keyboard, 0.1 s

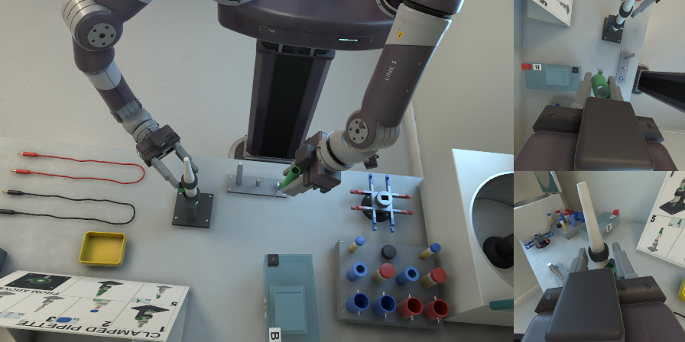R -106 855 449, 68 17 -71, -72 0 -69, 48. L 124 702 363, -43 90 3, 8 0 100, 29. Base. Camera 1809, 7 88 48, 100 -8 0

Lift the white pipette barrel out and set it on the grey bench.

R> d1 L> d1 x29
